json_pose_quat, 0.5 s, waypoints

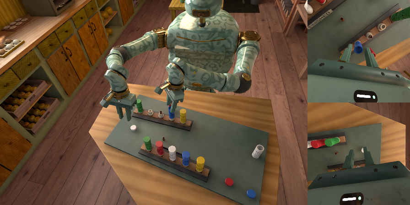R 668 -244 178, 17 -1 -99, -7 -100 0, 28. L 534 -75 136, 11 -15 -98, -79 -61 0, 39. Base. Camera 1092 89 808, -62 -27 -74, -29 95 -11
{"right": {"position": [0.668, -0.244, 0.178], "rotation": [0.002, 0.996, -0.033, 0.086], "gripper": 0.028}, "left": {"position": [0.534, -0.075, 0.136], "rotation": [0.041, 0.893, -0.441, 0.082], "gripper": 0.039}, "base": [0.000, 0.000, 0.000]}

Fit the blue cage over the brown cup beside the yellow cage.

{"left": {"position": [0.535, -0.078, 0.142], "gripper": 0.014}}
